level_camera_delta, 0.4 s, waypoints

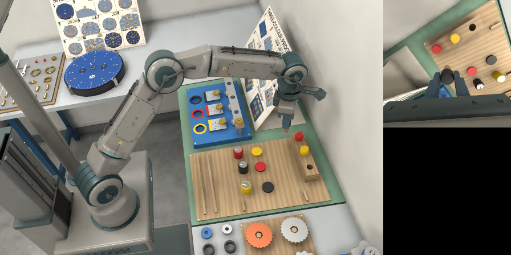R 185 878 746, 0 100 0, -33 0 -94, 26. Base. Camera 1037, -11 75 65, 99 14 0

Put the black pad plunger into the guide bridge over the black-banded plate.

R424498631501488500474 B500500500
